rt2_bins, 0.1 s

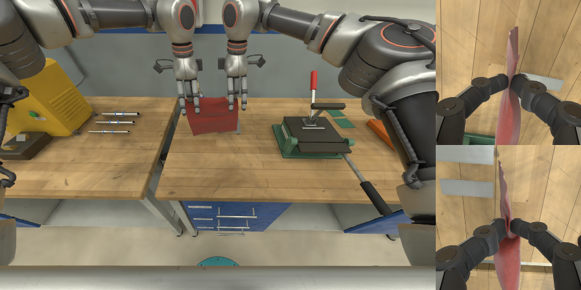R 643 -58 233, 0 0 -100, -99 -13 0, 0, tips 0 -9 146, 23 77 145, 0 9 147, -23 78 145. L 621 103 232, 0 0 -100, 99 13 0, 0, tips 0 11 145, 23 -78 145, 0 -7 146, -23 -77 145. Base. Head 0 48. Camera 129 0 521, 67 0 -74, 0 -100 0

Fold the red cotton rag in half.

0 128 128 130 128 128 128 255 128 128 128 128 128 128 128 128 128 128 128 128 128 128 130 127 129 127 255 128 128 128 128 128 128 128 128 128 128 128 128 128 128 128 128 128
